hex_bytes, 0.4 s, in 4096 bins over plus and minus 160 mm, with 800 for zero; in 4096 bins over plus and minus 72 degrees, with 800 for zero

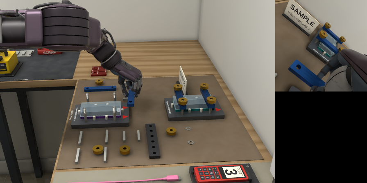R -28 476 861, 0 100 1, 100 0 -5, 7, tips 13 25 104, 13 53 105, 6 37 57, -8 34 51, -17 33 46. Base. Camera 537, -1 48 88, 100 2 0

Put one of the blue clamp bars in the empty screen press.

6BE62C7438057FB786FFF8008008008008008008018017EC8018057EE7FB8077EE800800800
